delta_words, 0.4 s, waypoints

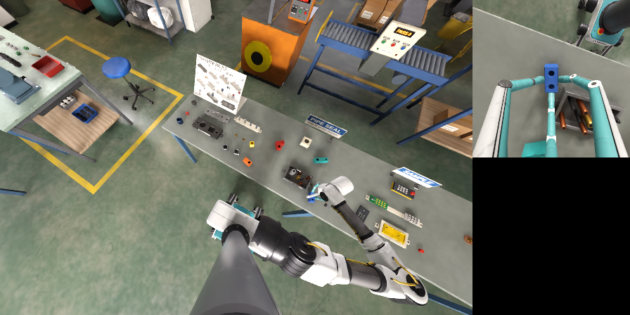R 482 1026 141, 0 100 0, -74 0 67, 32, tips 0 -22 200, 19 11 200, -20 12 200. Base. Camera 1065, -1 93 36, 100 1 0

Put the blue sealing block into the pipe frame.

R left 1 down 1 tipaway 0 close 18t500509495i487492494m513492494 B500500500
